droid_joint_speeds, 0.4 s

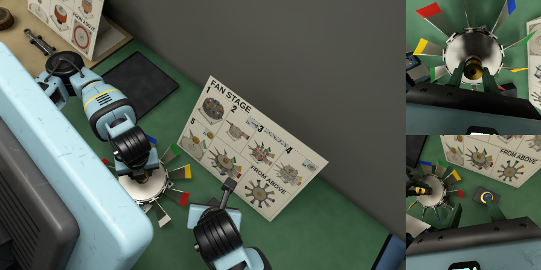R joints 97 39 -53 127 -101 97 36, 432 -107 1091, 32 32 -89, 71 -70 0, 56. L joints 103 35 -80 128 -92 98 158, 354 110 980, 0 0 -100, 91 -42 0, 41. Torso joints 446. Base. Camera 262 -185 1828, 34 30 -89, 78 -62 9

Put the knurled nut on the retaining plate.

[0.00, 0.00, 0.00, 0.00, 0.00, 0.00, 0.00, 0.50, -0.02, 0.00, -0.01, 0.00, -0.02, -0.01, -0.01, 0.72, 0.000, 0.000, 0.000, 0.000]
